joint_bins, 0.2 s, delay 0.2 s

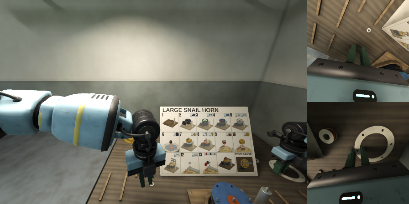R joints 124 59 -105 58 -82 82 -12, 571 -559 12, 0 0 -100, 19 -98 0, 16. L joints 146 14 -112 99 -66 73 96, 467 24 100, -1 0 -100, 34 -94 0, 15. Torso joints 373. Base. Camera 219 0 465, 94 0 -34, 0 -100 0

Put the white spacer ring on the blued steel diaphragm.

137 130 130 131 126 139 130 21 128 128 128 128 128 128 128 34 128 128 128 128
